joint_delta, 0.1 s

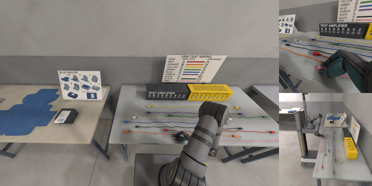R joints 31 56 -26 123 -90 -77 62, 312 -103 13, -1 71 -71, 100 1 0, 1, tips 13 30 104, 14 50 105, 5 37 56. Torso joints 585. Base. Camera 21 160 761, 71 2 -70, 3 -100 0

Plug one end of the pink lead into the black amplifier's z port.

R497489497502498500510499t501510496i501489497m500500499 B500500500
